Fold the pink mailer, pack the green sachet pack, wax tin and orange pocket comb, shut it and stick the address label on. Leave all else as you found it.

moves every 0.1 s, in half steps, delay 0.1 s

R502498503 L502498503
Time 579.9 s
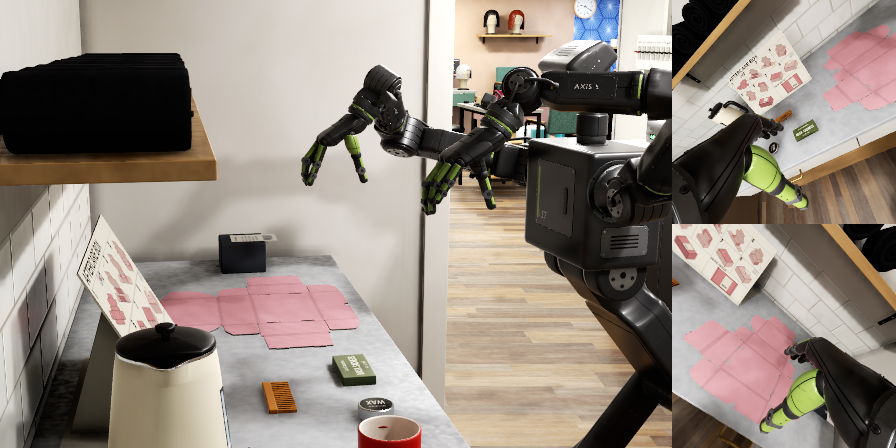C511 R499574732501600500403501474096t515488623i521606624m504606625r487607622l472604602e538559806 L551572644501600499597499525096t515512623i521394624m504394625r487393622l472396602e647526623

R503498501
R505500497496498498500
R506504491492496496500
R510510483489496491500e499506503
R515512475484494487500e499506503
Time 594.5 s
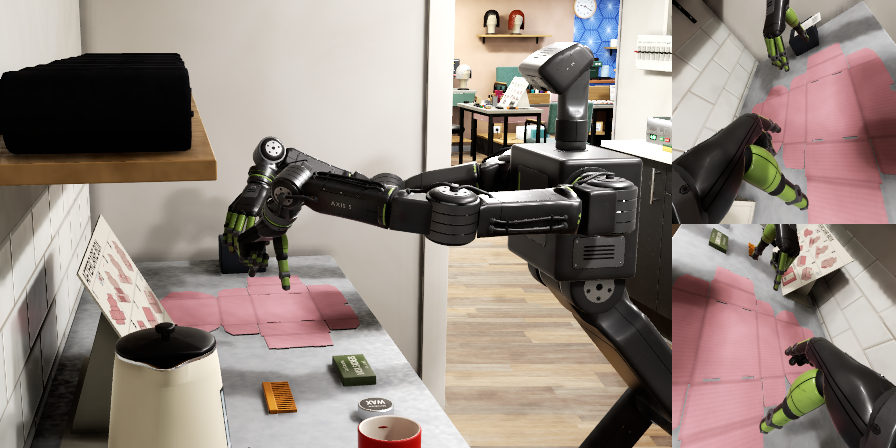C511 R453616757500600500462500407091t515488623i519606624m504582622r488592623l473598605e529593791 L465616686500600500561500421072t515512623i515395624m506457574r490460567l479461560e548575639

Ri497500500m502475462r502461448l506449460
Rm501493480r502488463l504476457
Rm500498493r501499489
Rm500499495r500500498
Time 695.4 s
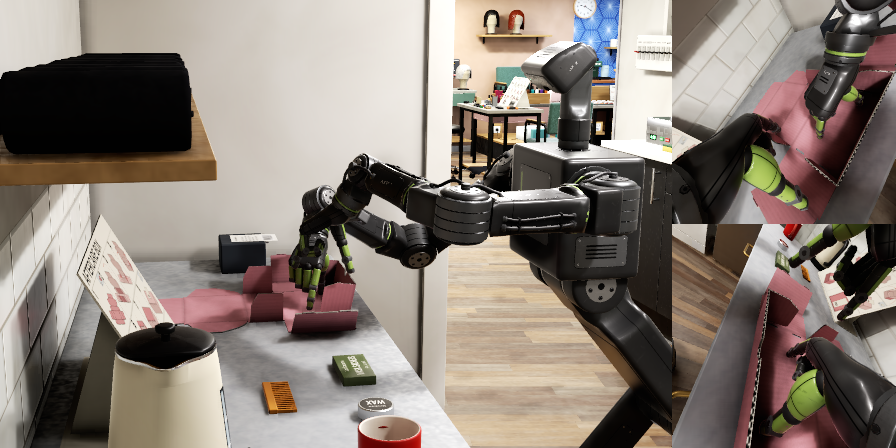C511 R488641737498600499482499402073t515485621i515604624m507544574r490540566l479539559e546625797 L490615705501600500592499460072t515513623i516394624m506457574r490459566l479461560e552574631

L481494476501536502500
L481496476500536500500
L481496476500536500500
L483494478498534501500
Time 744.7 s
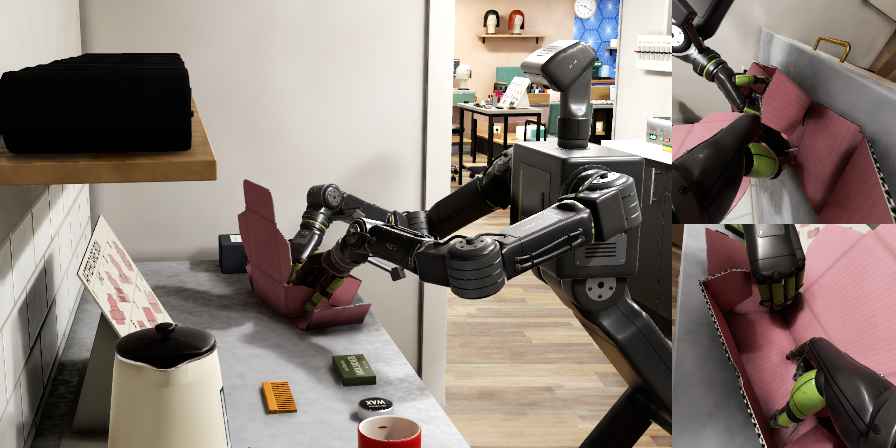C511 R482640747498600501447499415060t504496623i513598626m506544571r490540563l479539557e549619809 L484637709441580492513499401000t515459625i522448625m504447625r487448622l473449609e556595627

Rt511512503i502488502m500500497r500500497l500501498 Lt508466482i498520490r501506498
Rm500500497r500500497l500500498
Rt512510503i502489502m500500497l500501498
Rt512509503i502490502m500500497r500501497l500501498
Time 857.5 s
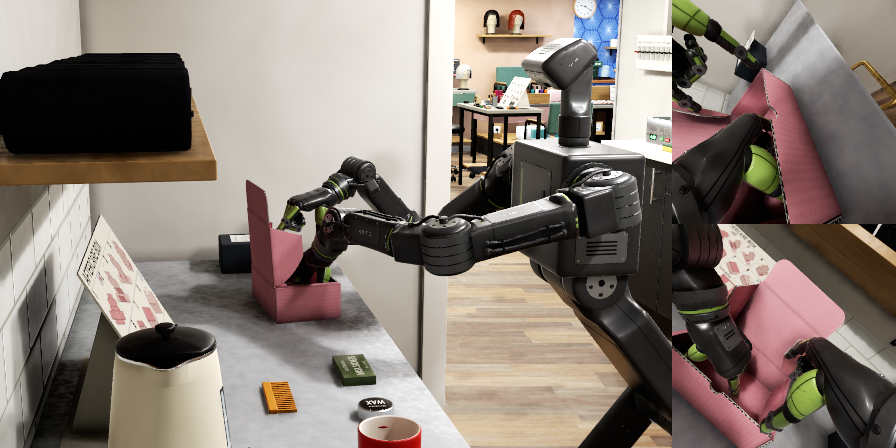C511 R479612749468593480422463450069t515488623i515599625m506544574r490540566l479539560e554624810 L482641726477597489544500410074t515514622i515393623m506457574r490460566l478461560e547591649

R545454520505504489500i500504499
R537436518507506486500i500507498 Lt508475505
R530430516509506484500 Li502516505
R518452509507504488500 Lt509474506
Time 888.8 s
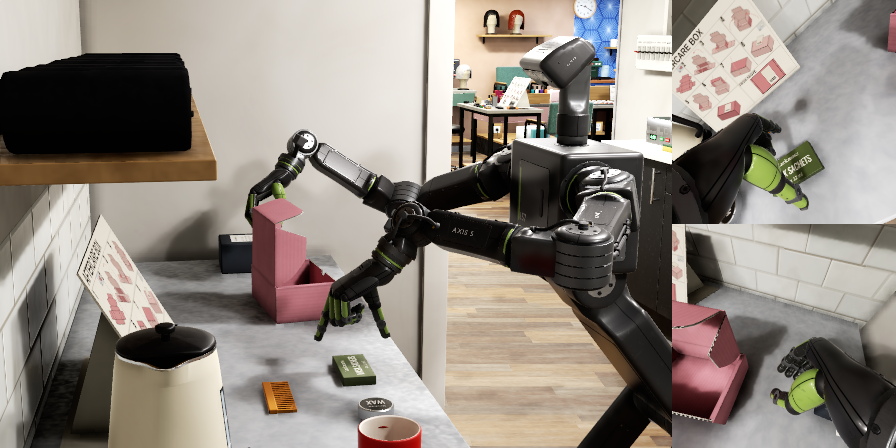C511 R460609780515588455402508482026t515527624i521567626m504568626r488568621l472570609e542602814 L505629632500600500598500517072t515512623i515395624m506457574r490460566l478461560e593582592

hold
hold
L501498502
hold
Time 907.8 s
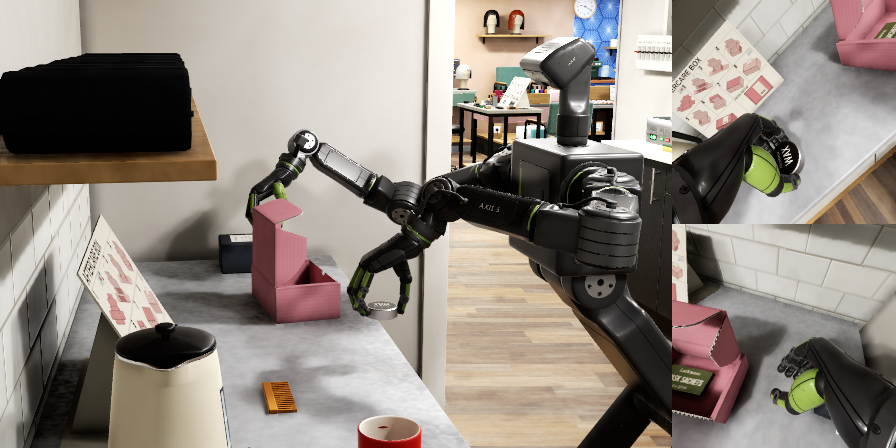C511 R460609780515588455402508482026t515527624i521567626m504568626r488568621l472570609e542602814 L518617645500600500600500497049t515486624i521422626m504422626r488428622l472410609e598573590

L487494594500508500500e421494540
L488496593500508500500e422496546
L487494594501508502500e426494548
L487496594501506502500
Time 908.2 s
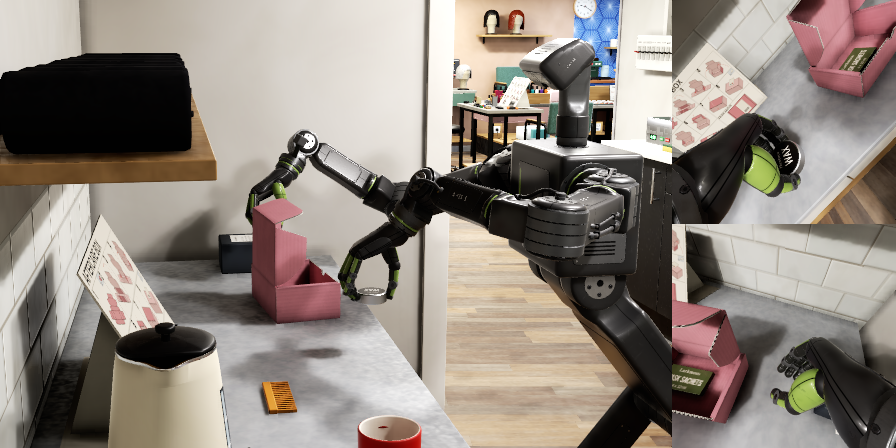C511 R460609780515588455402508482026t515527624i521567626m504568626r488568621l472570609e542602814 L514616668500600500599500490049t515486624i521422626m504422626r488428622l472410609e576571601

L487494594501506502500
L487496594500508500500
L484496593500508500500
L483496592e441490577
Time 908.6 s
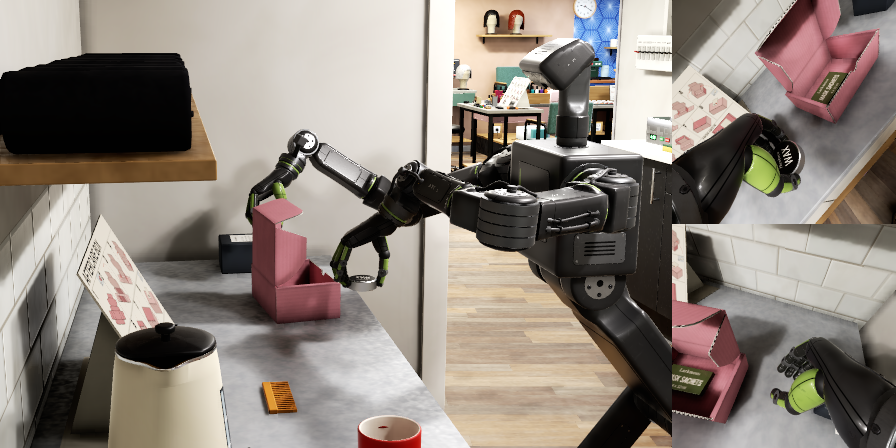C511 R460609780515588455402508482026t515527624i521567626m504568626r488568621l472570609e542602814 L510616687500600500599500485049t515486624i521422626m504422626r488428622l472410609e565571611

L480496591501502502500
L474496590
L473498588
L473496588
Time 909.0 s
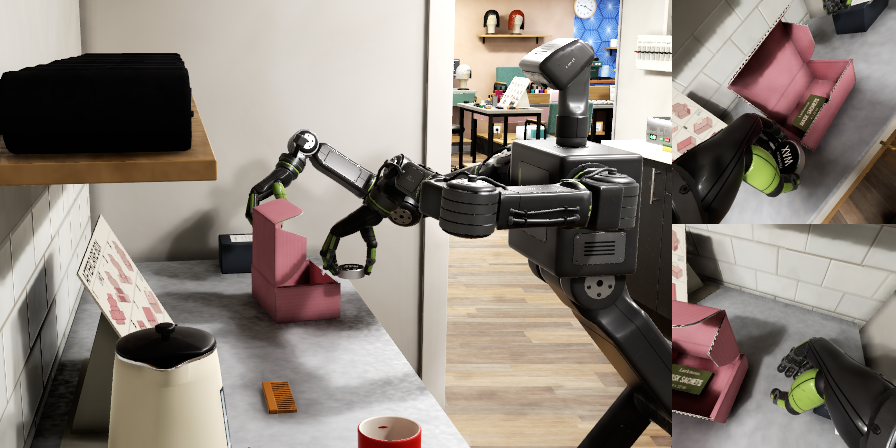C511 R460609780515588455402508482026t515527624i521567626m504568626r488568621l472570609e542602814 L504616710500600500599500483049t515486624i521422626m504422626r488428622l472410609e550570634

L472496590e470496588
L472498590e475494595
L472496587e481500596
L472496587e488500596
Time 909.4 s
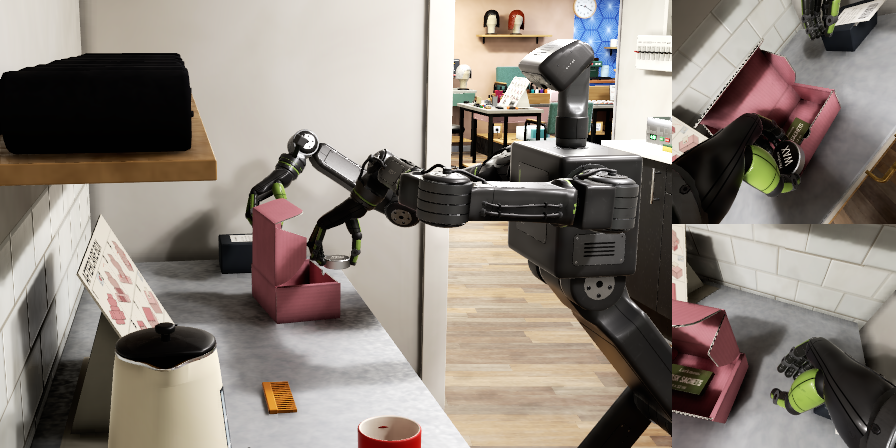C511 R460609780515588455402508482026t515527624i521567626m504568626r488568621l472570609e542602814 L498616727500600500599500483049t515486624i521422626m504422626r488428622l472410609e545569649

L470500588e494502601
L466500581e499504602
L445504550
L425512515
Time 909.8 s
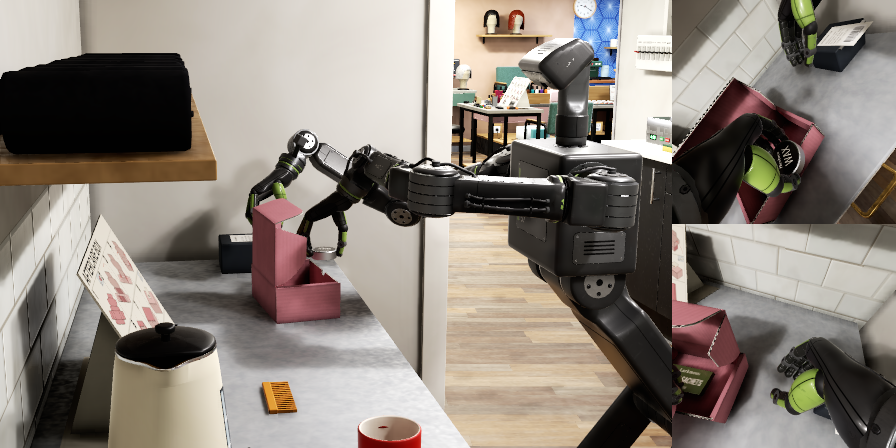C511 R460609780515588455402508482026t515527624i521567626m504568626r488568621l472570609e542601814 L490616747500600500599500483049t515486624i521422626m504422626r488428622l472410609e544569671

L422526488
L434538477
L458550480501500502500
L480560489
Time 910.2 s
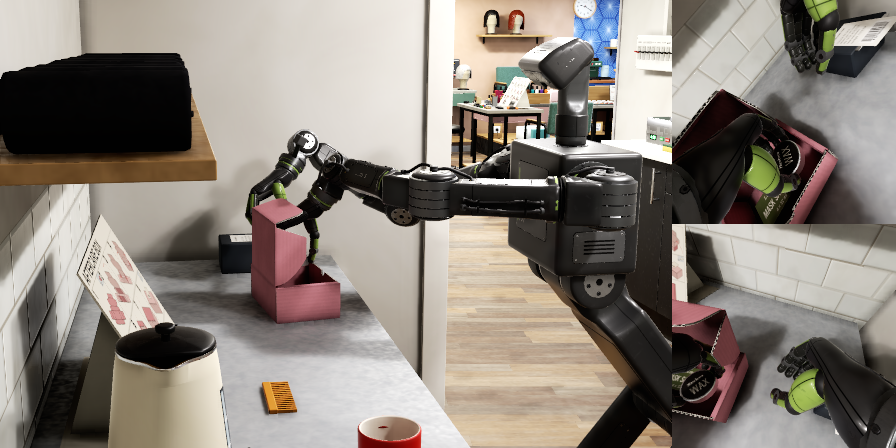C511 R460609780515588455402508482026t515527624i521567626m504568626r488568621l472570609e542602814 L473623747501600500599499483049t515486624i521422626m504422626r488428622l472410609e545576682

L497564495
L501558494
L501542494
L502524496
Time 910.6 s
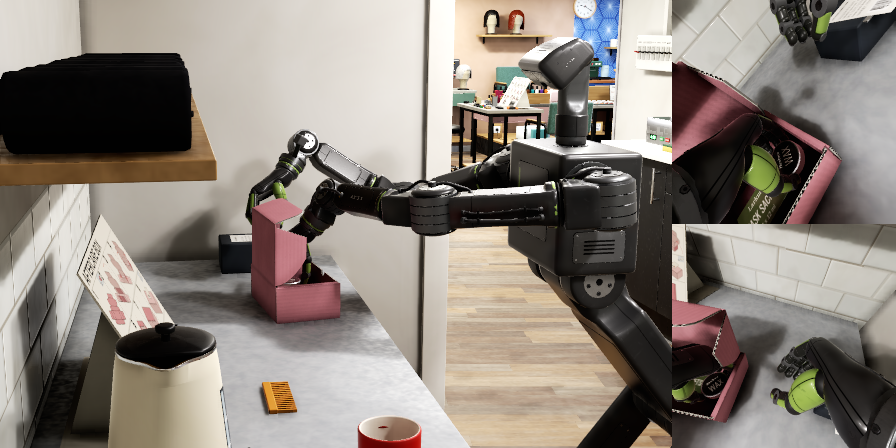C511 R460609780515588455402508482026t515527624i521567626m504568626r488568621l472570609e542602814 L472637746500600500599500483049t515486624i521422626m504422626r488428622l472410609e546583683

L503510498
hold
hold
hold
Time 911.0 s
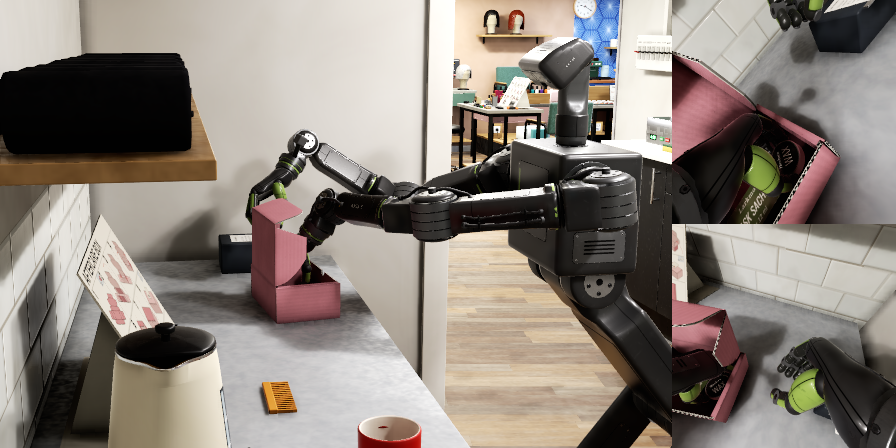C511 R460609780515588455402508482026t515527624i521567626m504568626r488568621l472570609e542602814 L472639746500600500599500483049t515486624i521422626m504422626r488428622l472410609e546584683

hold
L504498495
L505498494
hold
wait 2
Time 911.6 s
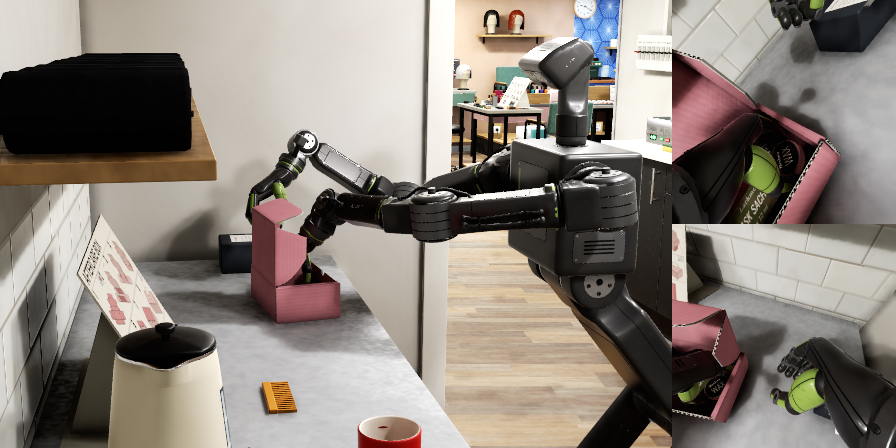C511 R460609780515588455402508482026t515527624i521567626m504568626r488568621l472570609e542602814 L472639746500600500599500483050t515487625i521422626m504421626r488428622l472410609e546584682

Lt501490499i500506499m500504499
Lt500499500i500501500m500501500
Lt500502500i500498500m500498500r500498500l500498499
Lt500504500i500496500m500496500r500495500l500496499
L503498498t500508500i500490500m500490500r500487500l500492497
Lt500510500i500489500m500489500r500485500l500492497
Lt500506500i500493500m500493500r500487500l500498499
hold
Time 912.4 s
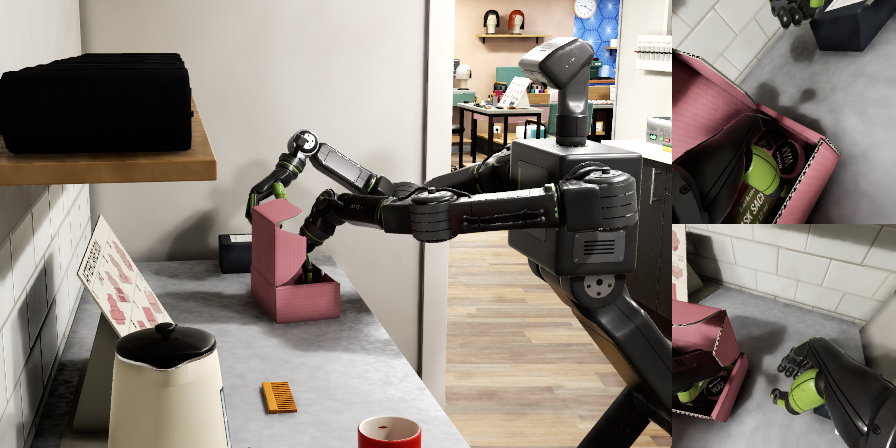C511 R460609780515588455402508482026t515527624i521567626m504568626r488568621l472570609e542602814 L472639746500600500599500483068t515495625i521412626m504412626r488416622l472404606e546584682

Ll500501501
Ll500502501
L503484498e499488506
L503456498e497472502
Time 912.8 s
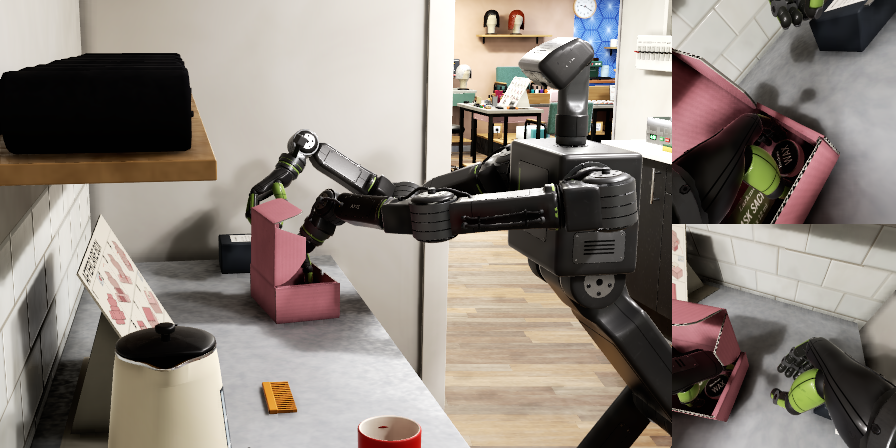C511 R460609780515588455402508482026t515527624i521567626m504568626r488568621l472570609e542602814 L472639746500600500599500483073t515497625i521410626m504410626r488409622l472406608e546583682

L506430498e496460498
L511420498
L525422505
L551438514
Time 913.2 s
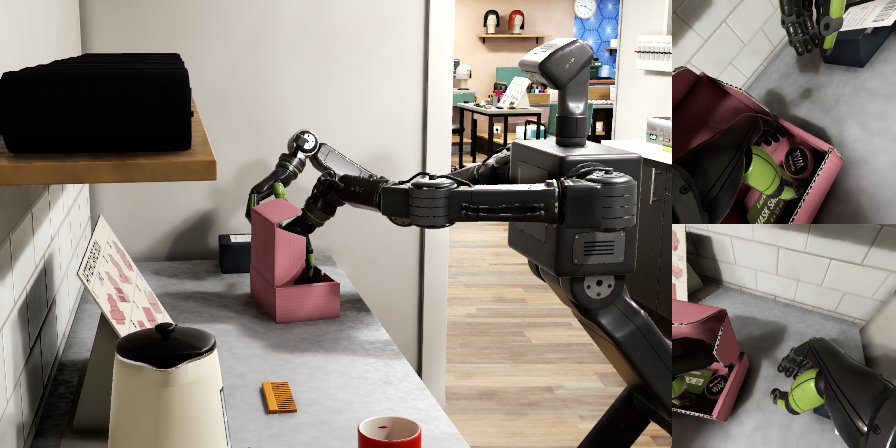C511 R460609780515588455402508482026t515527624i521567626m504568626r488568621l472570609e542602814 L472627746500600500599500483073t515497625i521410626m504410626r488409622l473408608e545576680

L573456515
L586472509499498498500
L582482485499492498500
L560492447500484500500e497488439
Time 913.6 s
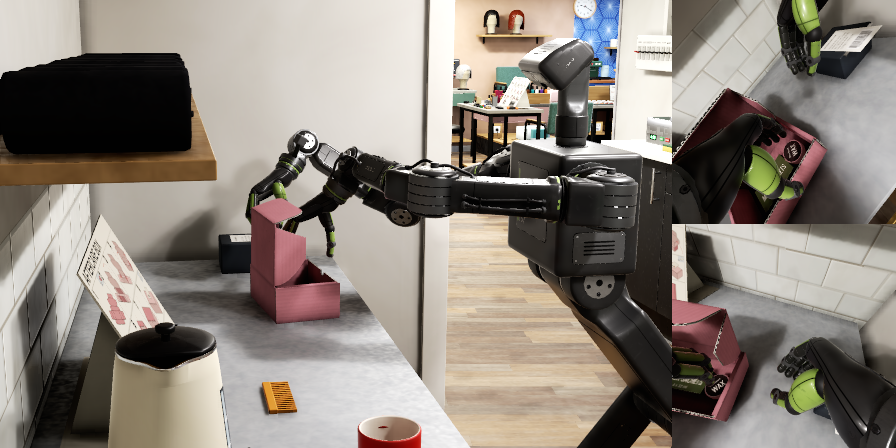C511 R460609780515588455402508482026t515527624i521567626m504568626r488568621l472570609e542602814 L486616749500600500599500483073t515497625i521410626m504410626r488409622l473408608e544570674

L542500416502480499500e498488426
L534502404501478497500e501498424
L532502405499478498500e505504426
L532502408499478498500e511498427
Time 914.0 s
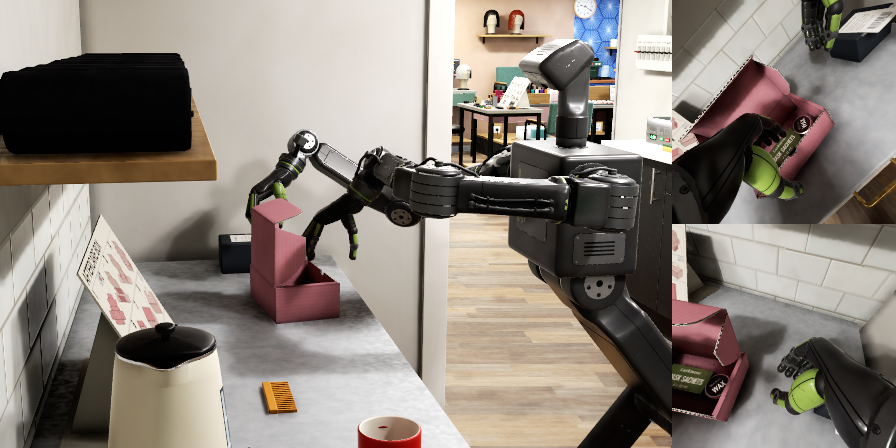C511 R460609780515588455402508482026t515527624i521567626m504568626r488568621l472570609e542602814 L497616734499600500600501497073t515497625i521410626m504410626r488409622l473408608e544568658

L531504406499478498500
L532504405499478498500
L532500405499480498500
L531502406499480498500
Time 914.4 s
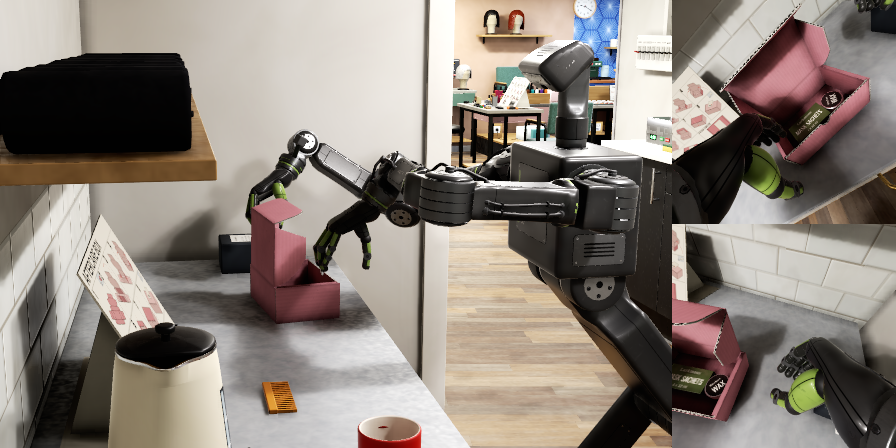C511 R460609780515588455402508482026t515527624i521567626m504568626r488568621l472570609e542602814 L503616714499600500599501514073t515497625i521410626m504410626r488409622l473408608e547568642

L525504405499480498500e529500432
L517506404501484497500e535500430
L502508404501490497500e539506432
L485512406e543510432
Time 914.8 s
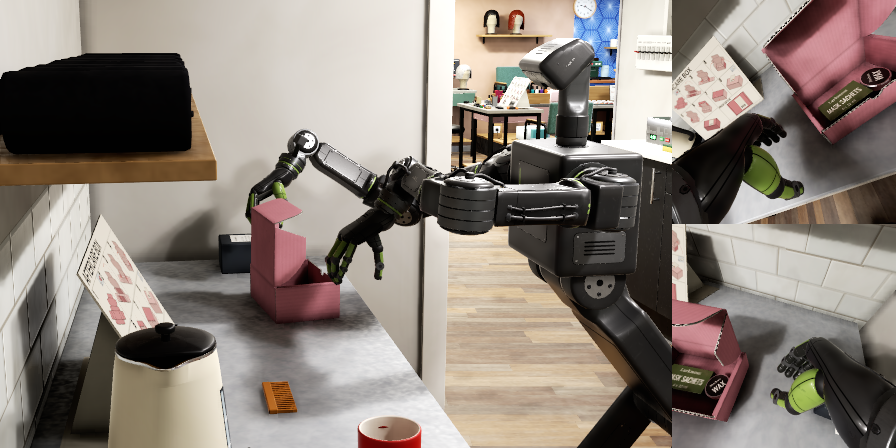C511 R460609780515588455402508482026t515527624i521567626m504568626r488568621l472570609e542601814 L509617694500600500596500527073t515497625i521410626m504410626r488409622l473408608e554569626

L474512409e543510442
L470514409498502501500e543510446
L467514413499504503500
L465512413501504502500
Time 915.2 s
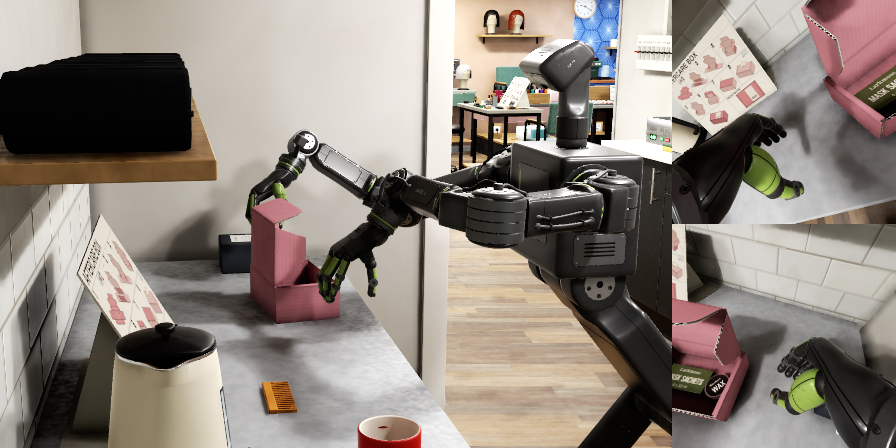C511 R460609780515588455402508482026t515527624i521567626m504568626r488568621l472570609e542602814 L503621671500600500596500528073t515497625i521410626m504410626r488409622l473408608e566571610

L466514412500504500500
L466514412
L466514412500504500500
L467514413e526502478
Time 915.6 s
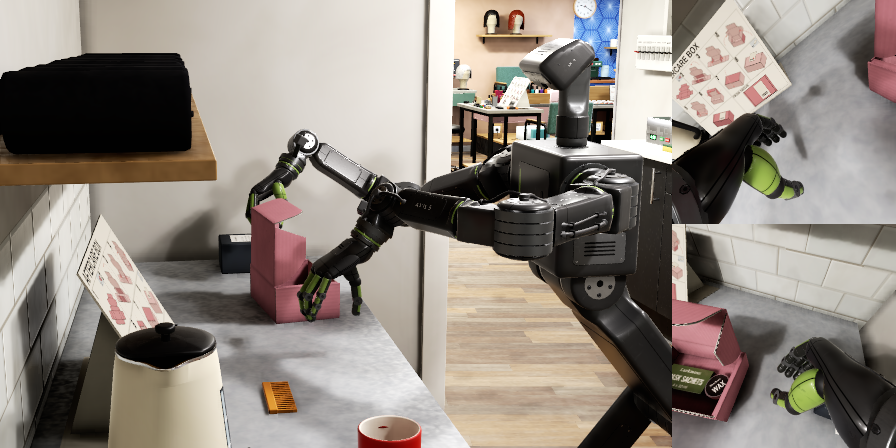C511 R460609780515588455402508482026t515527624i521567626m504568626r488568621l472570609e542602814 L495624652501600500597500525073t515497625i521410626m504410626r488409622l473408608e574574603

L466512412501504502500
L466512412499504503500
L468514410
L466512412501504502500
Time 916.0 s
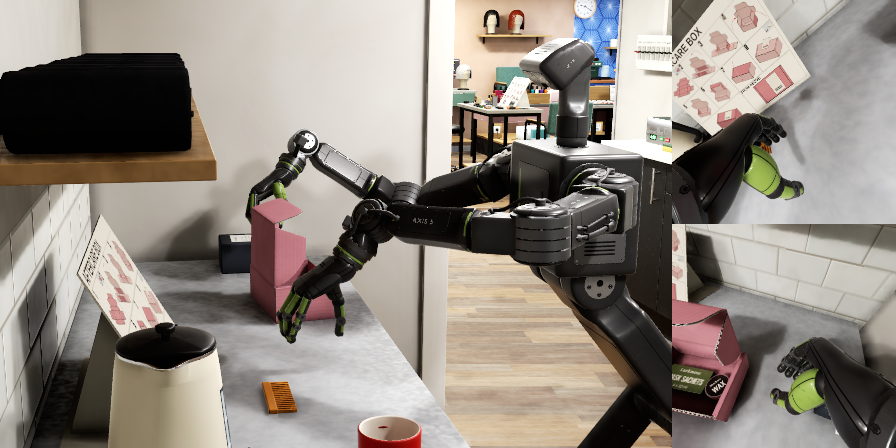C511 R460609780515588455402508482026t515527624i521567626m504568626r488568621l472570609e542602814 L488628635501600500598499522073t515497625i521410626m504410626r488409622l473408608e578575600

L466514412501504502500
L466514414498504501500
L467514416498504501500e483504511
L466512414
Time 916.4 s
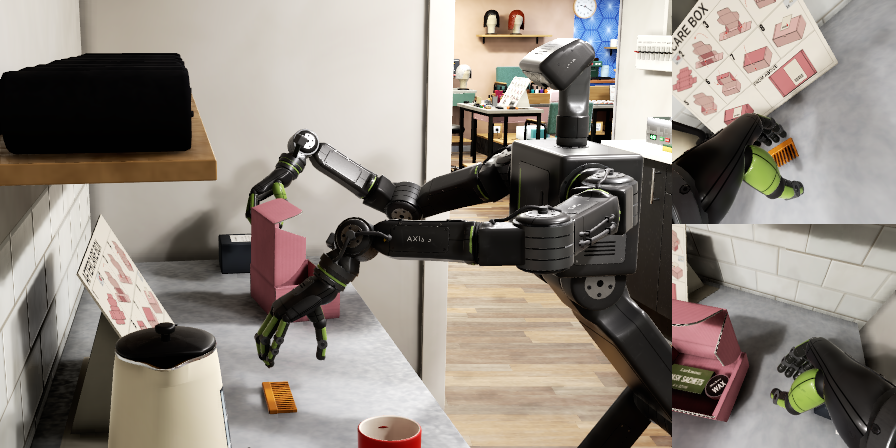C511 R460609780515588455402508482026t515527624i521567626m504568626r488568621l472570609e542602814 L480631615501600500598499519073t515497625i521410626m504410626r488409622l473408608e578578600

L474508430499502503500
L489504466
hold
hold
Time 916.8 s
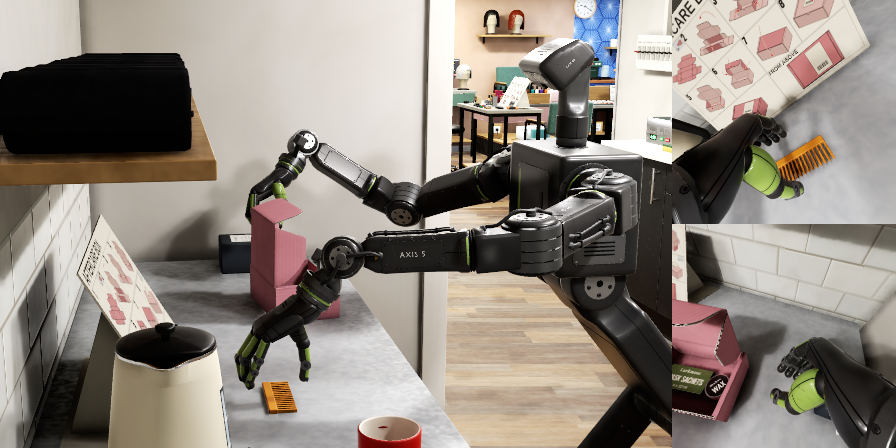C511 R460609780515588455402508482026t515527624i521567626m504568626r488568621l472570609e542602814 L475634601500600500598500517073t515497625i521410626m504410626r488409622l473408608e575579602

hold
L503498501
hold
L501498502
L502498503
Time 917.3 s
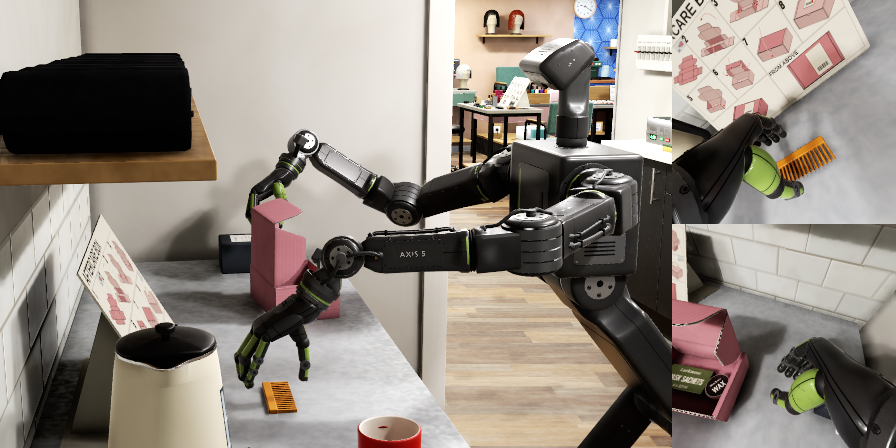C511 R460609780515588455402508482026t515527624i521567626m504568626r488568621l472570609e542602814 L475634601500600500598500518073t515497625i521410626m504410626r488409622l473408608e575579602

hold
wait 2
Lm500501499
Lt500503500i498496500m500510498r500506499l500501500
Lt500508500i496490500m501532484r500528492l502517503
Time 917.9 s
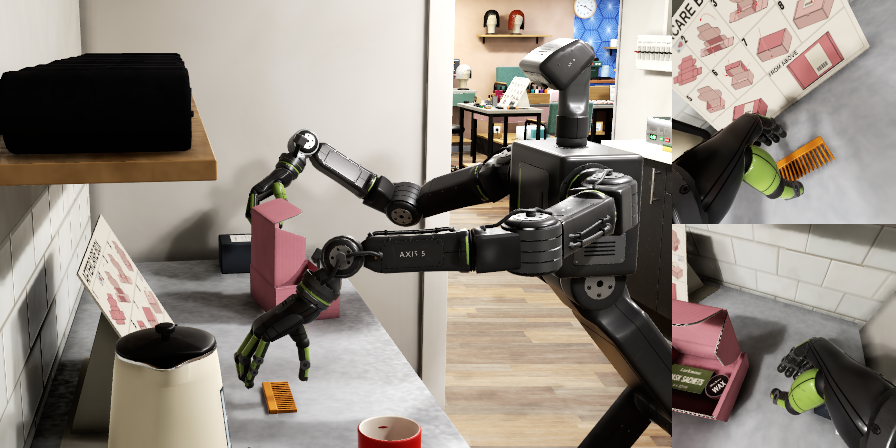C511 R460609780515588455402508482026t515527624i521567626m504568626r488568621l472570609e542602814 L475634601500600500598500518072t515498625i521409626m504413625r488411621l473408608e575579602

Lt500512499i495487498m502540465r502547469l505541493
Lt500511499i496490498m502531455r502540454l507551467
Lr502519457l504532451
Lr501503477l501508463
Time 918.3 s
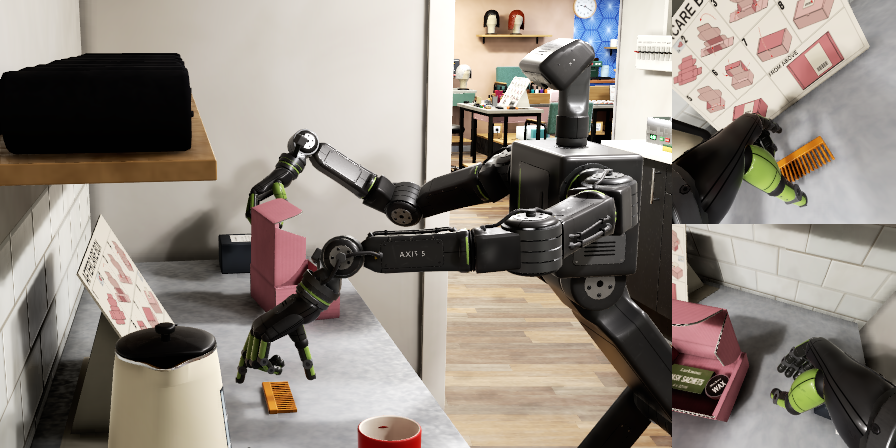C511 R460609780515588455402508482026t515527624i521567626m504568626r488568621l472570609e542602814 L475634601500600500598500518071t515511623i516395624m506455583r490459581l479461587e575579602

Lm500501496l500498486
Lr500500498l501500498
Lr500500499l500500498
Lm500500499
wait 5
L511512498500504500500t501496501i500511502
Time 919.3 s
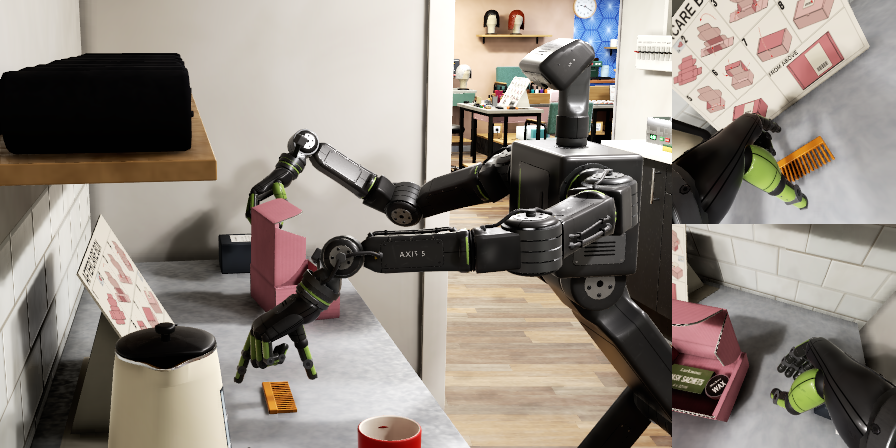C511 R460609780515588455402508482026t515527624i521567626m504568626r488568621l472570609e542602814 L475634601500600500598500518072t515512623i515394624m506456574r490460566l478461560e575579602

L517524496500506500500
L513522498500504500500t500495501i500509501
L506512501t500494500i500505500
L503508501t500494500i500505500
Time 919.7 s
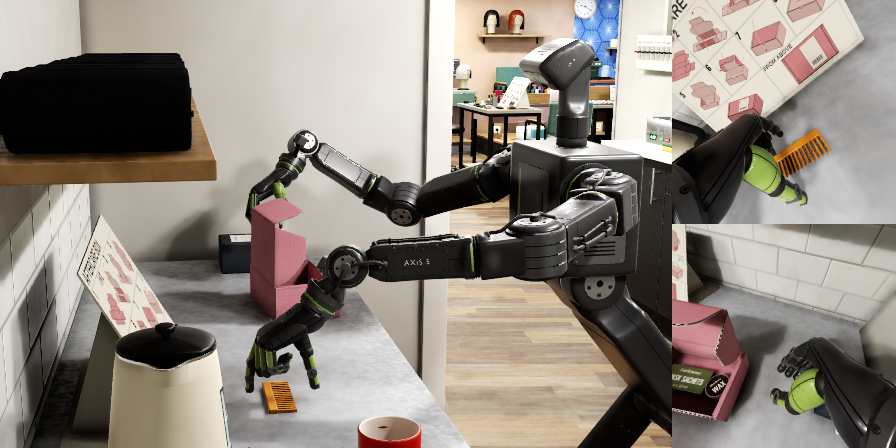C511 R460609780515588455402508482026t515527624i521567626m504568626r488568621l472570609e542602814 L477638601500600500599500515062t515507624i515405625m506456574r490460566l478461560e577581601

L503508501t500495500i500505497
L503508501t500494500i500505495
L503506501t500495499i500505492
L503506501t500495497i500504492
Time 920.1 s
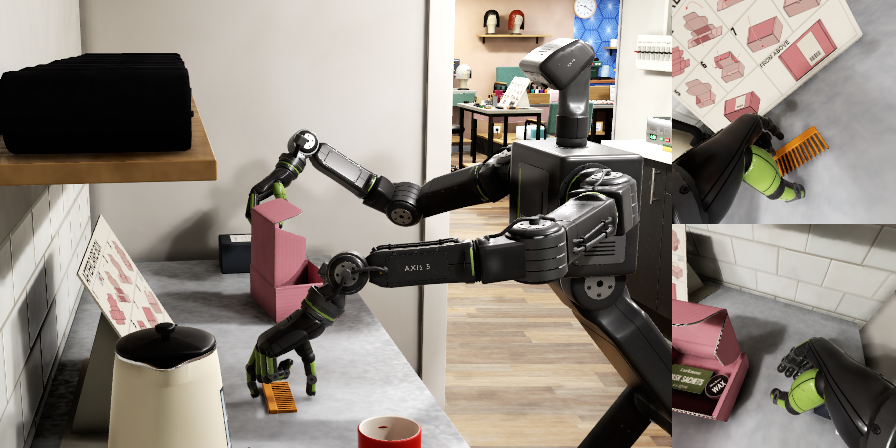C511 R460609780515588455402508482026t515527624i521567626m504568626r488568621l472570609e542602814 L477640601500600500599500515050t515500624i516413623m506456574r490460566l478461560e577582601

L503508501t500494493i500504493
L502510499t500495493i500504492
L500510500t499495493i500504493
L501510502t500494492i501504496
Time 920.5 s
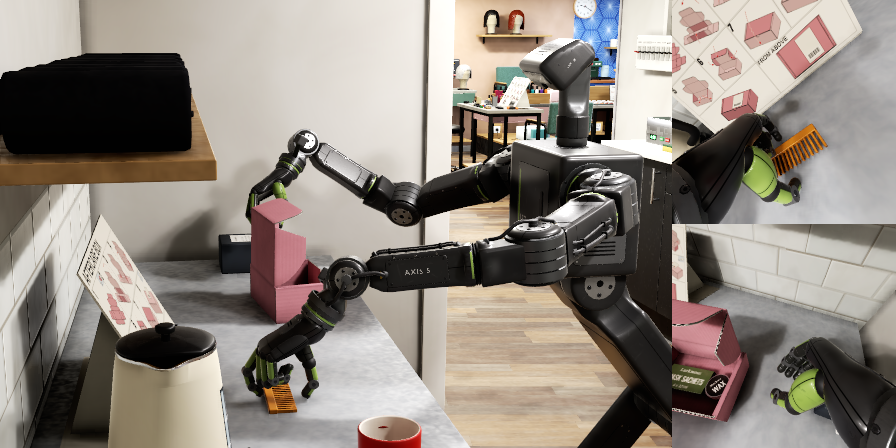C511 R460609780515588455402508482026t515527624i521567626m504568626r488568621l472570609e542602814 L477642601500600500599500515038t515492617i516420610m506456574r490460566l478461560e576583602

L503510501t500495492i500505498
L503508501t501495494i501504500
L503506501t501496496i500500499
L503504501t501495498i500499500
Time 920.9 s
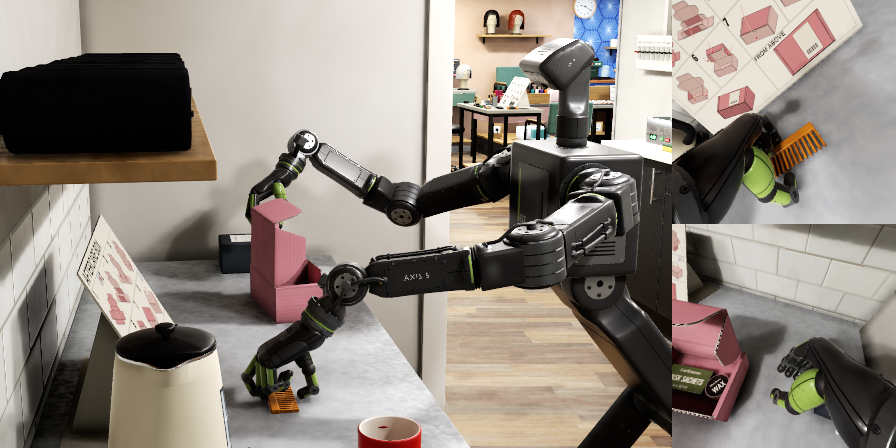C511 R460609780515588455402508482026t515527624i521567626m504568626r488568621l472570609e542602814 L477645601500600500599500515029t516485608i516425608m506456574r490460566l478461560e576584602

L503504501t501496499
L501504502t501495500
Lt500498500
Lt500498500i500503500m500500499r500500499l501499499
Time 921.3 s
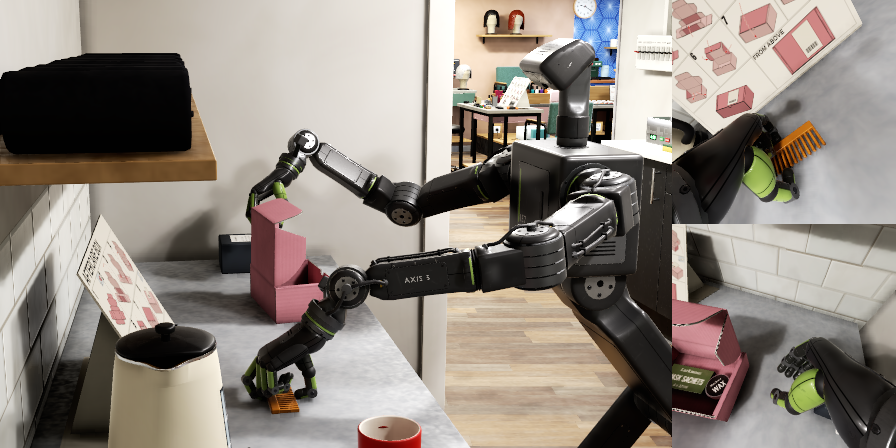C511 R460609780515588455402508482026t515527624i521567626m504568626r488568621l472570609e542602814 L477645601500600500599500515026t516481606i516424607m506456574r490460566l478461560e576584602

Lt500496499i501506499m500500497r500500497l501500497
Lt500494499i501507498l501500497
Lm500500497r500500497l501500497
Lt501493499i501507499m500500497r500500497l501500497
